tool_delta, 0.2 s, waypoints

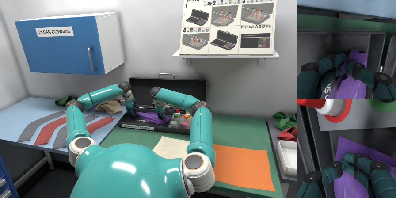R 41 676 1200, 15 88 44, -30 47 -83, 0, tips 0 -4 144, 12 3 146, -12 2 146. L -147 664 1239, 12 94 32, 31 -34 89, 0, tips 0 5 142, 12 -8 145, -12 -6 145. Base. Camera 698, -3 42 91, 100 8 0

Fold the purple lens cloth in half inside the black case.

R500500500t500507497i500495498m500494497 L499507496502500500500t500487493i500513494m500513494 B500500500
